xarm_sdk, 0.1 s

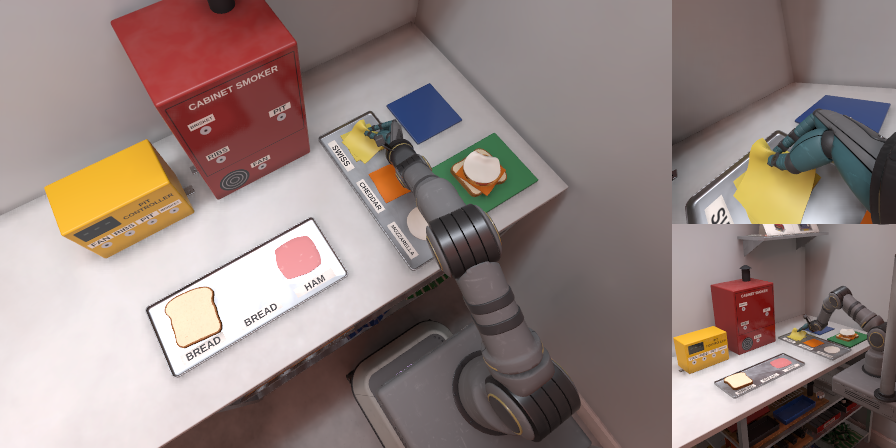R 689 -148 45, 75 36 -55, 41 -91 -3, 0, tips 13 29 105, 14 42 105, 5 37 54. Base. Camera 229 239 871, 32 -20 -93, -53 -85 -1
arm.set_servo_cartesian([689.3, -147.6, 44.9, -176.7, -56.6, 21.4])
arm.set_gripper_position(0)
arm.move_thumb(13.3, 28.7, 105.4)
arm.move_index(14.1, 41.9, 105.2)
arm.move_middle(5.2, 37.5, 54.0)
base.move(0.0, 0.0, 0.0)

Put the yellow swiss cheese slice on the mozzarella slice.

arm.set_servo_cartesian([683.0, -133.1, 83.5, -176.7, -56.5, 21.5])
arm.move_thumb(13.5, 39.8, 101.9)
arm.move_index(15.4, 32.9, 102.1)
arm.move_middle(5.2, 37.7, 53.7)
base.move(0.0, -0.1, 0.0)
